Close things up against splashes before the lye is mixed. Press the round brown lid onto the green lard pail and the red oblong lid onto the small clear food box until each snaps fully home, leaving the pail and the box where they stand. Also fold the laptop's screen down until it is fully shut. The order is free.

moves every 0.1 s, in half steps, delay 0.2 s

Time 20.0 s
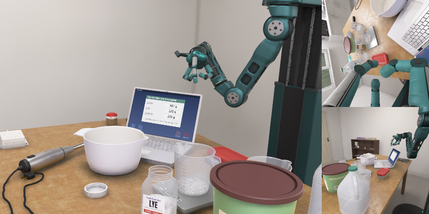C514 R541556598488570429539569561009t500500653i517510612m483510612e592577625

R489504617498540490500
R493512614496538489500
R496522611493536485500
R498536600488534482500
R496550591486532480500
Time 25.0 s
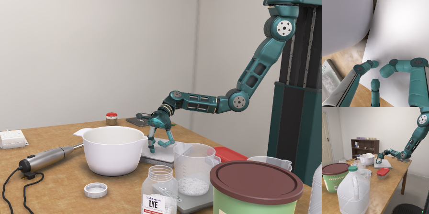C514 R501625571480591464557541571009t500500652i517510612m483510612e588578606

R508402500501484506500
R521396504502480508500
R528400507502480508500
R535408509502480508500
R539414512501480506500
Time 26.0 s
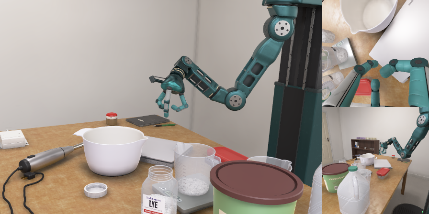C514 R514586575480591462529542586010t500500653i517510612m483510612e586577608

R505494503
hold
hold
Rt500496501i501501504m499500504
Rt500475507i509505522m491505522
Rt500451508i530517538m470517538
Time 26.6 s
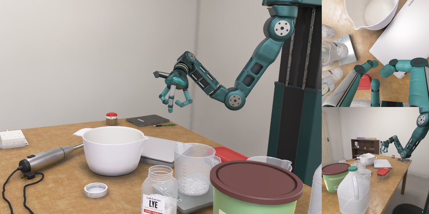C514 R517583576481591463526541587010t500500653i517510612m483510612e586577609

Rt500432501i544526535m456526535
Rt500441493i547527518m453527518
Rt500462491
hold
hold
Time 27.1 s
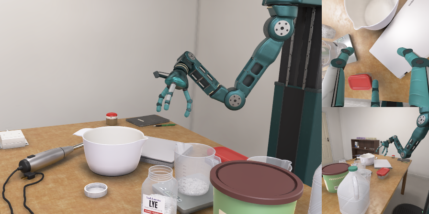C514 R517583576481591463526541587132t500426656i564537654m435537654e586577609

hold
hold
hold
hold
hold
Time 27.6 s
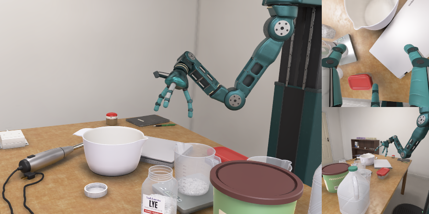C514 R517583576481591463526541587148t500416652i572542653m428542653e586577609

hold
hold
hold
hold
hold
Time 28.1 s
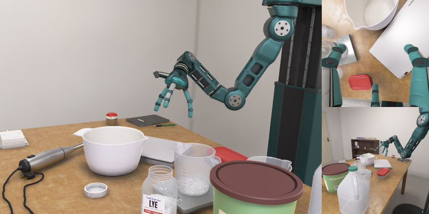C514 R517583576481591463526541587148t500416652i572542653m428542653e586577609

done
